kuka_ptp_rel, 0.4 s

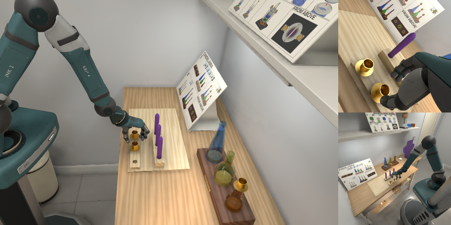R joints -37 28 135 -19 0, 409 281 83, 0 0 -100, 80 60 0, 45, tips 15 17 124, 22 77 125, 4 77 125. Torso joints 671. Base. Camera 634 -458 793, -10 80 -59, 98 17 7

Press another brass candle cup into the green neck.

PTP_REL {A1 -0.02, A2 5.42, A3 -0.80, A4 -4.65, A5 0.01}
GRIP(36.0)
SET_thumb({thumb_x 0.7, thumb_y 5.0, thumb_z 0.0})
SET_index({index_x 0.0, index_y -3.9, index_z 0.0})
SET_middle({middle_x 0.0, middle_y -5.1, middle_z 0.0})
